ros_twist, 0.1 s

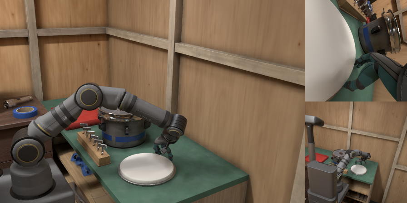R 549 -91 18, 34 6 -94, -17 99 0, 53, tips 12 6 104, 20 71 106, 6 72 105. Base. Camera -92 -998 618, 51 80 -32, 85 -53 2

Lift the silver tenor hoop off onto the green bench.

twist: {linear: {x: -0.143, y: -0.036, z: -0.002}, angular: {x: 0.00, y: 0.00, z: 0.00}}
gripper: {position: 0.052}
thumb: {thumb_x: 0.000, thumb_y: 0.000, thumb_z: 0.000}
index: {index_x: 0.000, index_y: 0.000, index_z: 0.000}
middle: {middle_x: 0.000, middle_y: 0.000, middle_z: 0.000}
cmd_vel: {linear: {x: 0.000, y: 0.000}, angular: {z: 0.00}}
